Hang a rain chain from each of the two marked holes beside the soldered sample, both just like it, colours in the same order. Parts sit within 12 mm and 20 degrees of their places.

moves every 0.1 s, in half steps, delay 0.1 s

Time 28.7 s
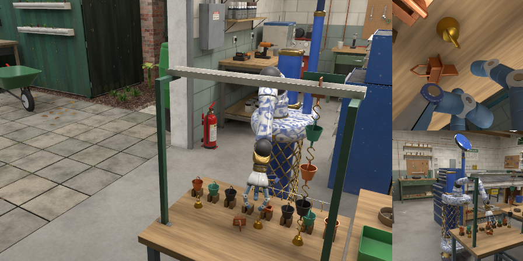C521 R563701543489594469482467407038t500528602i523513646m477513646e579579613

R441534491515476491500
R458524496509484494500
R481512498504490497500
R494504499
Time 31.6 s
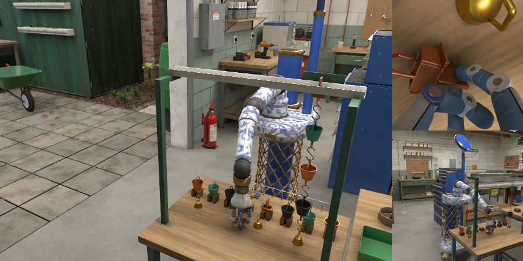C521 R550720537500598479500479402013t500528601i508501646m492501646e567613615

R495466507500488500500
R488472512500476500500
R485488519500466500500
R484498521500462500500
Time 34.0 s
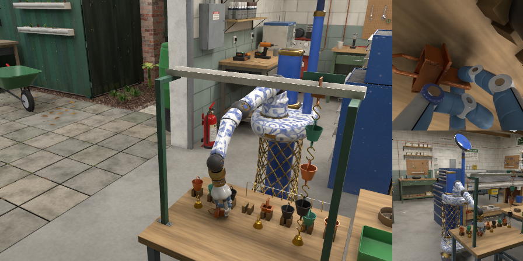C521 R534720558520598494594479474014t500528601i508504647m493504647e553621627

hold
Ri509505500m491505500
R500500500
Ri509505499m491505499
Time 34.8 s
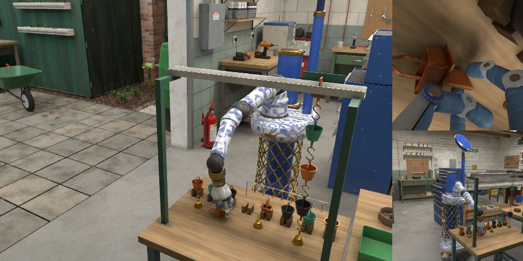C521 R534720558520598494594479474031t500528602i519510646m482510646e554621627

hold
hold
R502498500505498515500
R504498499508498529500
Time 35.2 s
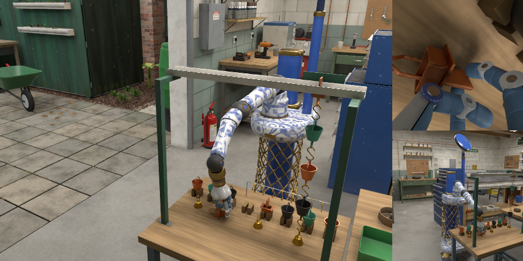C521 R534720558520598494594479474029t500528602i517509647m483510647e554621627

R506496499509500535500e512450477
R506496499511500535500
R506498497511498537500
R506498499509498537500
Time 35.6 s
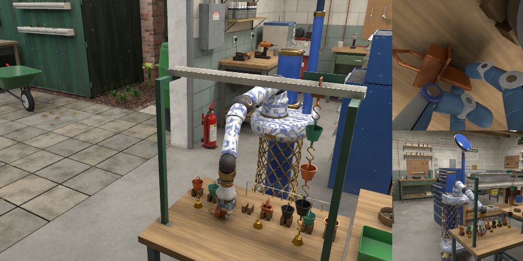C521 R535720558497600501597504474028t500528602i517509647m483510647e556612622

R506498499509500537500
R504498499509500537500
R506498499511498535500
R506498499511498535500
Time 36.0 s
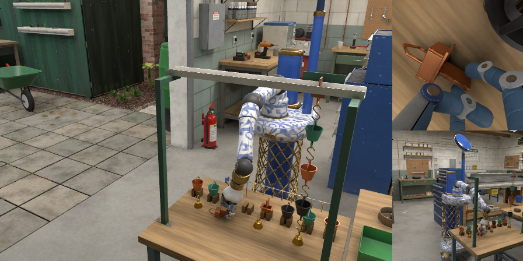C521 R535720558470595508592531476028t500528602i517509647m483510647e567608614

R506500497509500537500
R506500499509500537500
R506500499509498537500
R506502499509498535500
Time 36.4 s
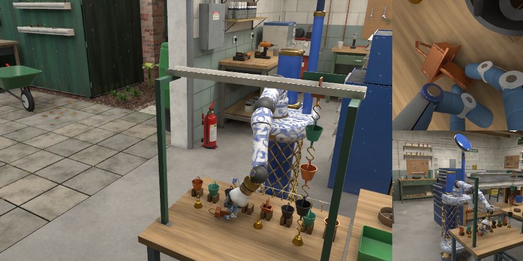C521 R535719558447583514581555480028t500528602i517509647m483510647e580612608

R504500499506500521500
R502500500502500508500
hold
hold
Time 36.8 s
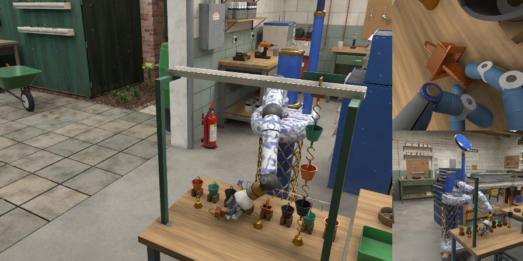C521 R536719558434573516571568482028t500528602i517509647m483510647e588619607

Ri492496500m508495500
Ri488493498m512493498
Ri488494497m512493497
hold
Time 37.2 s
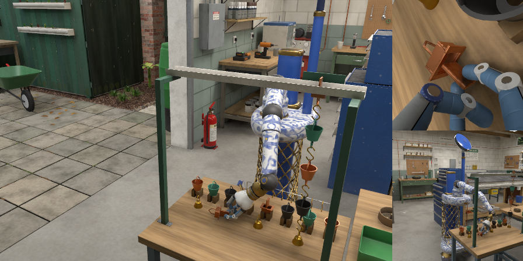C521 R536719558434573516571568483020t500528602i511506647m489506647e588619607

Ri490496495m511496495
Ri485495493m515495493
Ri483495492m519495491
Rt500500499i481497491m520497489
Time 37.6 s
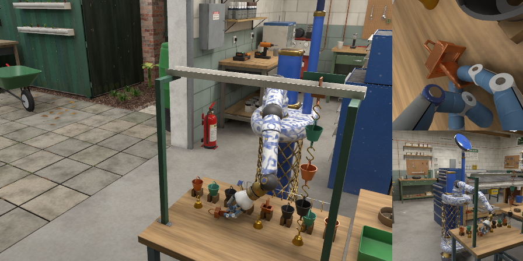C521 R536719558434573516571568483014t500528602i509502646m492502646e588619607

Ri478498489m523498487
Ri476499486m524500486
hold
hold
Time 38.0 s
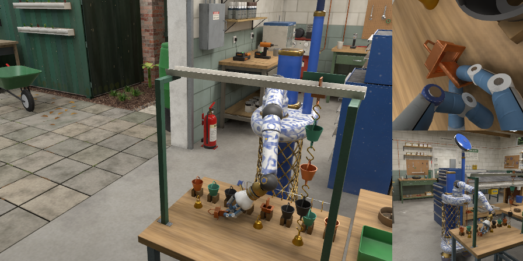C521 R536719558434573516571568483014t500528601i509502647m493502646e588619607

R500466502e489460496
R504434501500500498500
R523414504495500493500
R544414508489498486500
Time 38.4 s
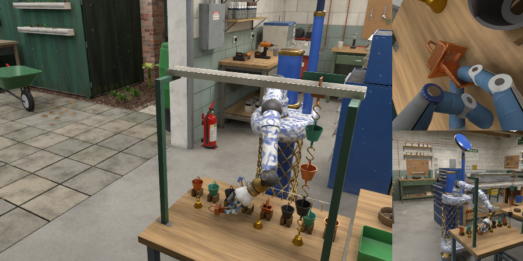C521 R536712558434573516571568482014t500528601i509503647m493503646e586610606

R565424512483496477500
R581438517480496471500
R587446518478498470500
R589450517478498470500
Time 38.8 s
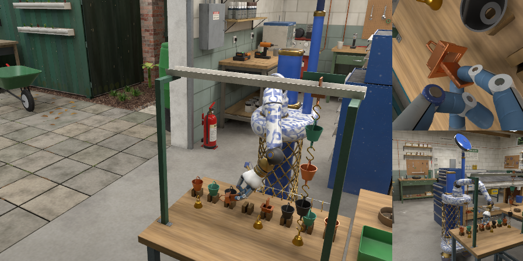C521 R550697560445584505581554478014t500528601i509503647m493503646e586582609

R587452518480496469500
R585454518480496469500
R580458521479498467500
R574462524481498467500
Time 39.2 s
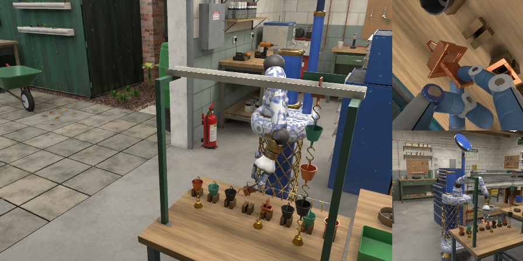C521 R569687564465593489591532473014t500528601i509503647m493503646e587562617

R568466525481498467500
R563472529483498465500
R557476532483498465500
R550480535485500464500
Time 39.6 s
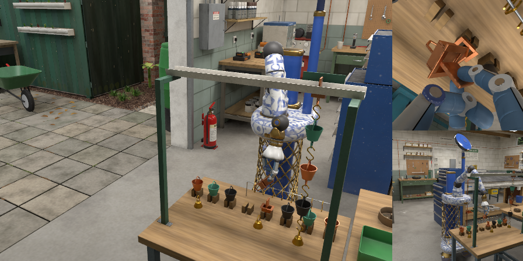C521 R584680569488596475596505472014t500528601i509503647m493503646e586550626

R546486538486500462500
R540490539486500462500
R536494540486500462500
R535496542489500463500e447506529
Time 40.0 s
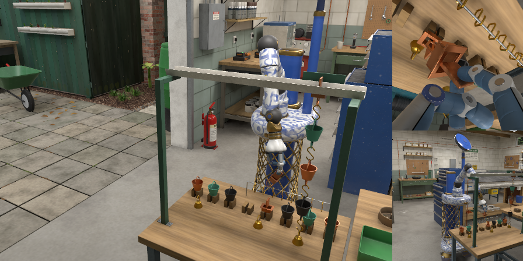C521 R595676577512593465593477473014t500528601i509503647m493503646e581545634

R535496542489500463500
R537494542488500462500
R535494542488500462500
R532500541489500463500
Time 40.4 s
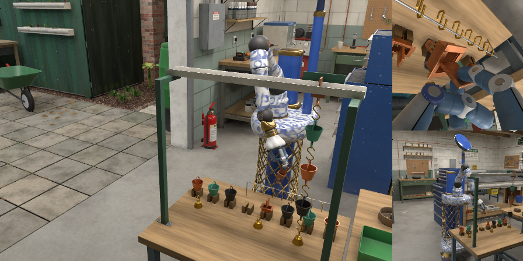C521 R603674586536583458584452475014t500528601i509503647m493503646e571546639

R529524535490500467500
R524548528491500473500
R513556514495500485500
R503550506
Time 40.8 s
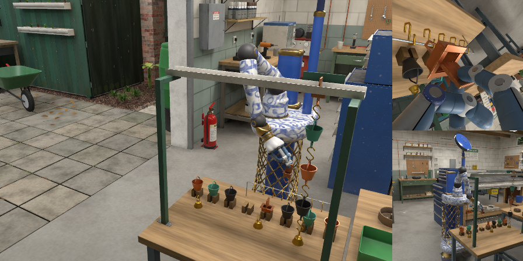C521 R609678593553569452570432480014t500528601i509503647m493503646e559557639

R500530502
hold
hold
hold
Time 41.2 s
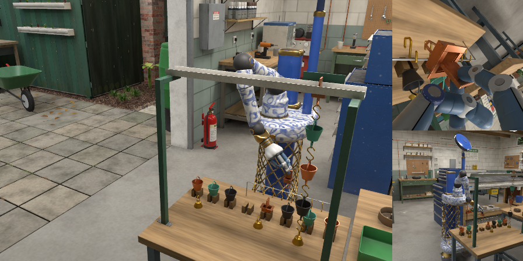C521 R610685594555568451569430480014t500528601i509503647m493503646e556565635

hold
hold
R486510492
R475520485498498502500
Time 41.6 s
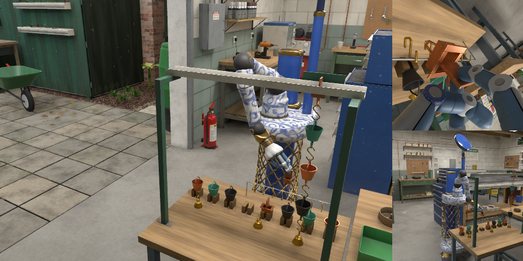C521 R610686593555568451569430480014t500528601i509503647m493503646e556565635

R475516478
R481508477
R488502482
R491496485
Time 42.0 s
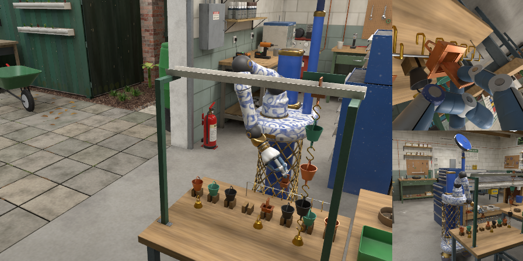C521 R605689589555568451570431481014t500528601i509503647m493503646e554568635

R494486491
R497476494
R500472498
R497470496
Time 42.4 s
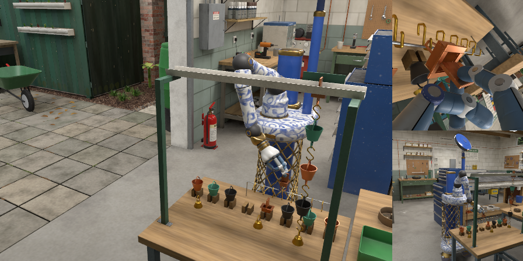C521 R604685587555568451570431481014t500528601i509503647m493503646e555566636

R494472491
R491474483
R488472480
R486464478
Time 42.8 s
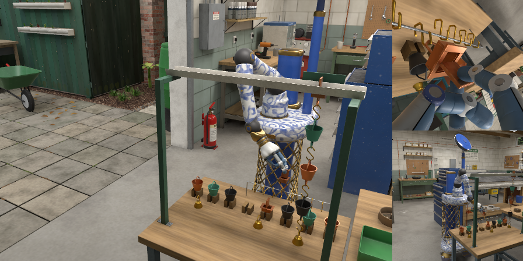C521 R603679585555568451570431481014t500528601i509503647m493503646e557560638

R482442481500504498500
R479428486500510498500
R466442494499522496500
R451466497499532494500
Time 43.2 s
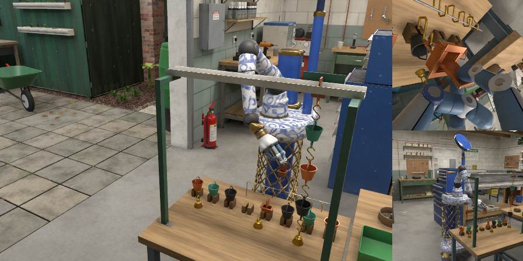C521 R598667581552568448568430477014t500528601i509503647m493503646e562551643

R443482499499538494500
R445486501499538494500
R447486502499538494500
R443484501499538494500
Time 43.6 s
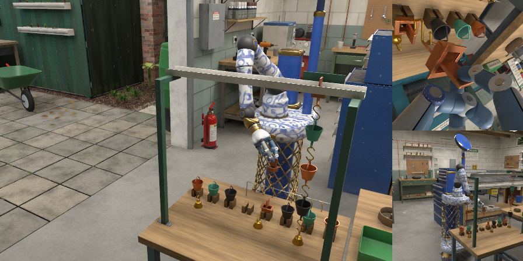C521 R586663580539565435556427460014t500528601i509503647m493503646e561546649

R445484501499538494500
R449486500499536496500
R469492500500522498500
R490496500
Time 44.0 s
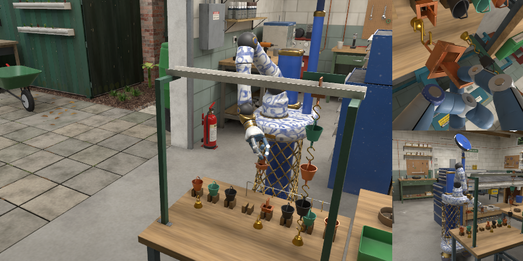C521 R574660580523564427541425448014t500528601i509503647m493503646e561543653

R498498500
hold
hold
hold
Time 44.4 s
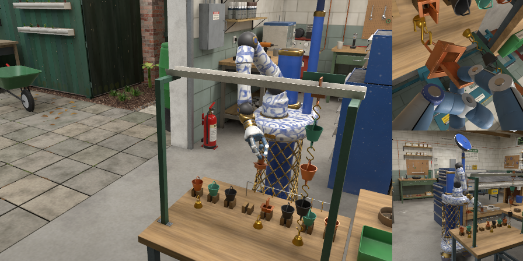C521 R574659580523564426540425447014t500528601i509503647m493503646e562543653

R478494500500516498500
R455488499499532496500
R445484501499538494500
R445484501499538494500
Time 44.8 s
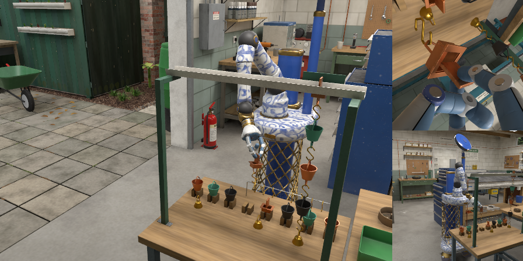C521 R567658580513563424530424442014t500528601i509503647m493503646e563542654

R445484501499538494500
R447484498499538496500
R447484498499540496500
R447484498499540496500
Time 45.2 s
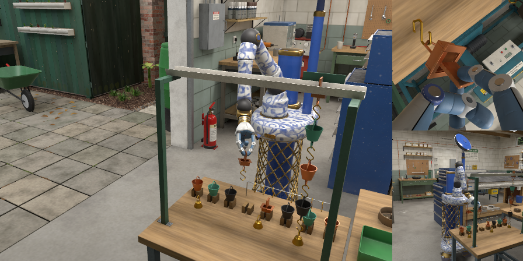C521 R555655580494563422510423437014t500528601i509503647m493503646e565539655

R445484499499538494500
R445484499499538494500
R445484499499538496500
R446482496499538496500
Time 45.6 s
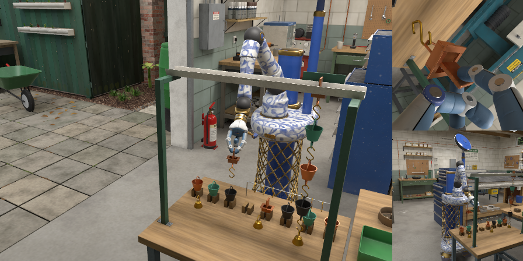C521 R542651579475563426488422438014t500528601i509503647m493503646e569537654

R446474496499540496500
R444462497501538496500
R452434495499532496500
R464408493498524498500
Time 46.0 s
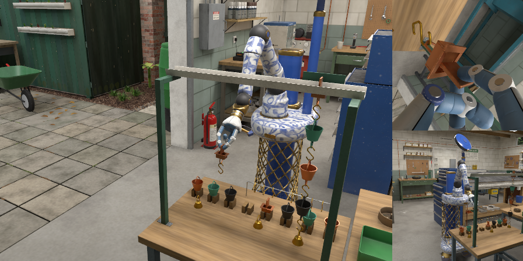C521 R530645579458564436469423444014t500528601i509503647m493503646e575535653

R478394492498514500500
R488390492
R493388493498500502500
R493388493
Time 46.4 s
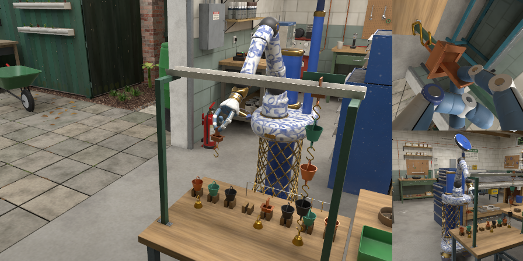C521 R525622577453563439464423448014t500528601i509503647m493503646e588526661

R495390493498500502500
R493390493496500503500
R493388493
R493388493498502502500
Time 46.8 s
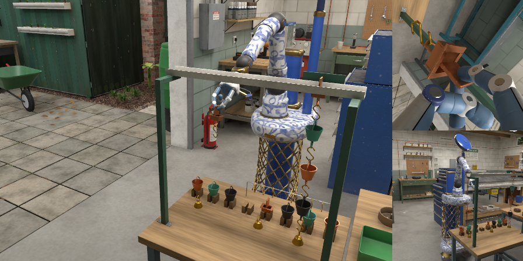C521 R524598576452561437465421450014t500528601i509503647m493503646e597522671

R495390493498500502500
R493388493496500503500
R491390496496498503500
R495390495496496503500
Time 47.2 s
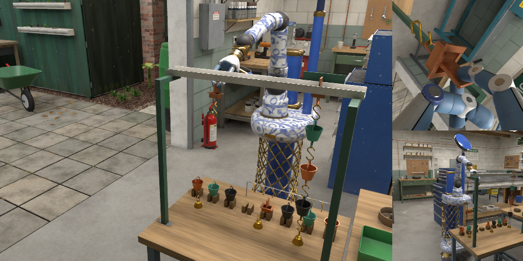C521 R523573574451560436466420451014t500528601i509503647m493503646e602520676

R495390495496496503500
R495388497496494503500
R496390499496492503500
R493390497494490503500
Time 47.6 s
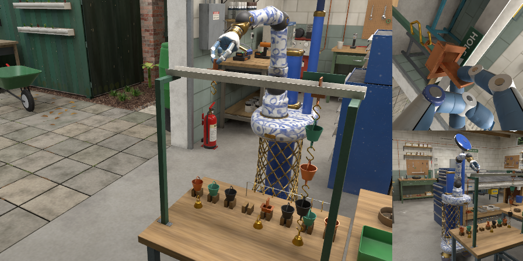C521 R522549573453558433469418451014t500528601i509503647m493503646e603520678

R491390496494490503500
R488398488494490503500
R473420468494492503500
R457450449498496502500e452526422
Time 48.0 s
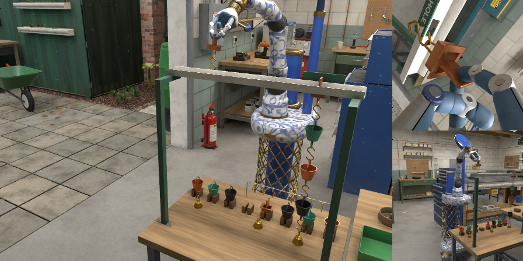C521 R520527572457555428474416452014t500528601i509503647m493503646e599521674

R454492442504498499500
R462524442507498497500
R472544463511500494500
R484556479515500491500
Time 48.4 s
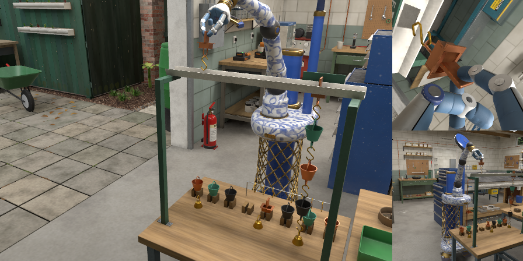C521 R512527560460559430474419447014t500528601i509503647m493503646e588528657

R495558487515500491500
R498554488511500494500
R500548490509500496500
R501540494507500497500
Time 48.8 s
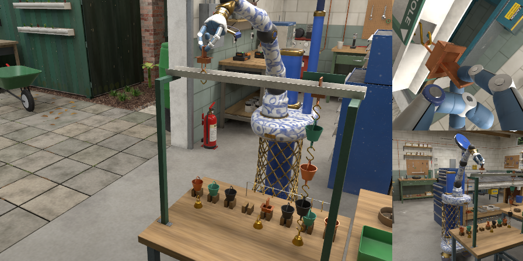C521 R510539557463567436469426440014t500528601i509503647m493503646e583532651

R502524498
R500506500
hold
hold
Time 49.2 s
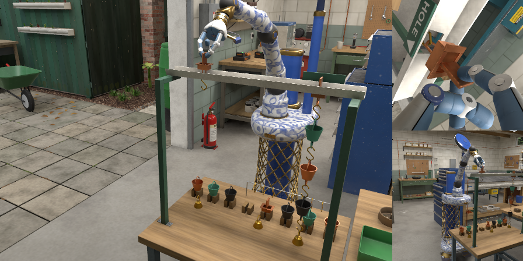C521 R510544556464569438468428438014t500528601i509503647m493503646e584532650

hold
hold
R500502502500500498500
R496506503497500494500
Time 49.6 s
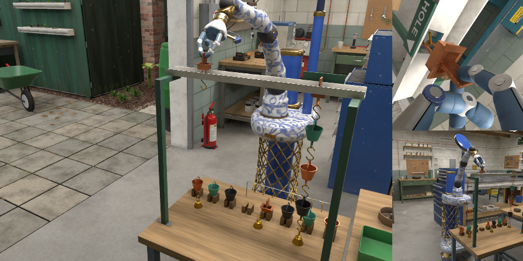C521 R510544556464570438468428438014t500528601i509503647m493503646e584532650

R494508503495498493500
R494510503494498491500
R496510503494498491500
R496510503494498491500
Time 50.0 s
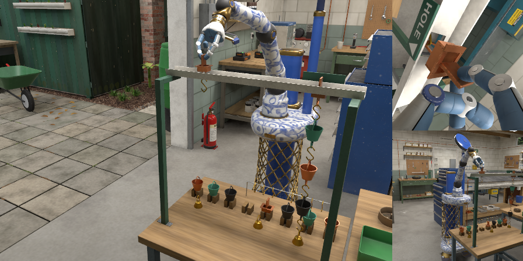C521 R509546557468569435465428440014t500528601i509503647m493503646e582532651

R497508505494498491500
R495508505494498491500
R497510505494498491500
R497510505494498491500
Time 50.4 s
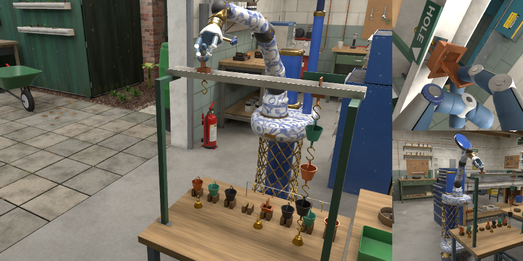C521 R509548557474568432461428443014t500528601i509503647m493503646e581532652

R496510503497498493500
R498512502
R500512500
R500508500
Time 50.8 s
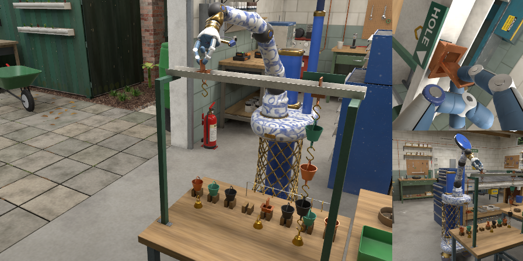C521 R508550558477568430458429444014t500528601i509503647m493503646e580532653

R496504501500504502500
R494504499503506506500
R500504498504504509500
R504508497506502509500
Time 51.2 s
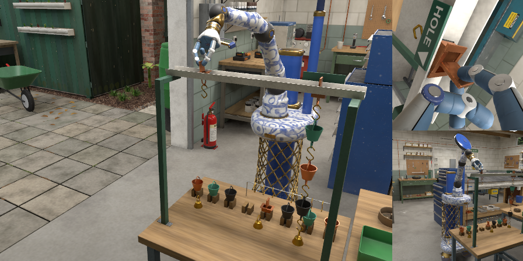C521 R507552558474568432459428444014t500528601i509504647m493503646e581532653

R506508497506502509500
R506506497506502511500
R507506497506500511500
R507508497506500509500
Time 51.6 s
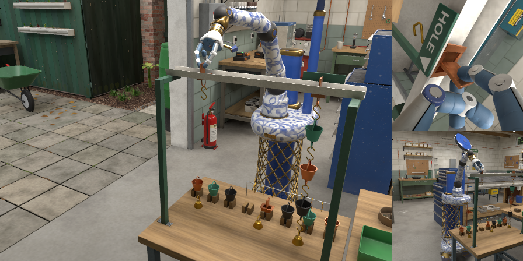C521 R509553557468569435464428441014t500528601i509503647m493503646e584531653

R506508497506500509500
R506508497503500507500
hold
hold
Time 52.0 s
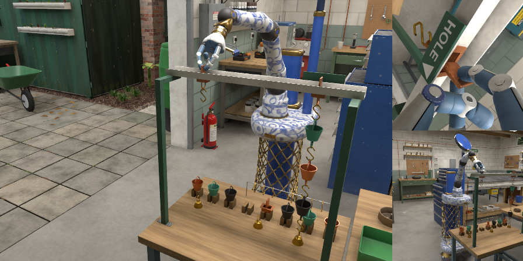C521 R510555556464569437468427439014t500528601i508503647m493503646e586530653

Rt500500501i499500499m500501499
Ri509505499m491505499
Rm491505499
Ri509506499m491506499
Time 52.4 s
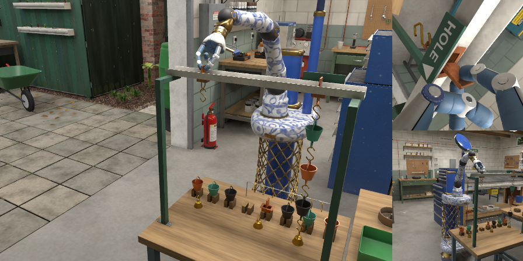C521 R510555556464569437468427439020t500528602i512505646m488505645e587530653

Rt500500499i511507500m489507500
Ri507505501m492506501
hold
Rm499501501
